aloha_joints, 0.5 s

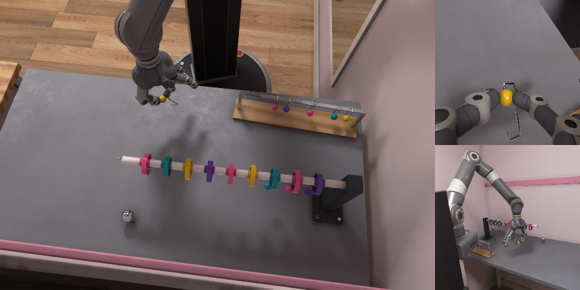R joints -1 39 -42 120 -123 -45 1, 434 -255 954, 0 2 -100, -47 88 2, 14, tips 0 -21 175, 30 98 175, 0 16 177, -30 98 175. Torso joints 859. Base. Camera 957 -191 1784, -37 7 -92, 20 98 0
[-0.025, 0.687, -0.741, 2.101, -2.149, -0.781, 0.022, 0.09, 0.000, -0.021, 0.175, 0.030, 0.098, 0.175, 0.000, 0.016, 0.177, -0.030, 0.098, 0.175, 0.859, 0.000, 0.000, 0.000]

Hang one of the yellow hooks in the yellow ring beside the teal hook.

[0.189, 0.447, -0.529, 2.235, -1.726, -0.827, -0.264, 0.00, 0.000, -0.012, 0.172, 0.030, 0.095, 0.176, 0.000, 0.001, 0.171, -0.030, 0.097, 0.176, 0.859, 0.000, 0.000, 0.000]
